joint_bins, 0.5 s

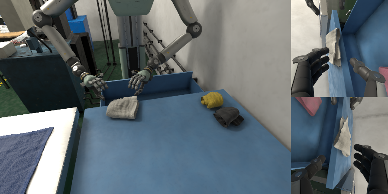R joints 20 64 -87 95 36 12 54, 483 -246 873, 76 58 -29, 24 17 96, 69, tips 0 -44 145, 23 42 147, 0 43 146, -23 42 147. L joints 34 30 -103 93 39 -17 43, 485 -62 867, 70 -64 -32, -23 22 -95, 49, tips 0 34 145, 23 -33 146, 0 -32 146, -23 -32 146. Torso joints 861. Base. Camera 1197 -132 1378, -77 14 -62, 20 98 -2

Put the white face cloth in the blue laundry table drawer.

135 117 131 120 118 127 128 140 128 128 128 128 128 128 128 128 128 128 128 128 128 128 128 128 128 128 128 100 128 128 128 128 128 128 128 128 128 128 128 128 128 128 128 128
